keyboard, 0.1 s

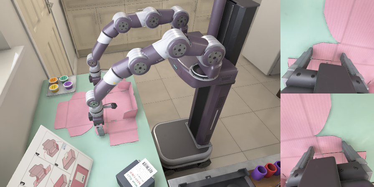R -293 817 919, 2 100 -7, -20 7 98, 94. L -238 816 627, -2 100 7, -19 -8 98, 94. Base. Camera 833, -2 68 73, 100 3 0

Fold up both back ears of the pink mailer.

-
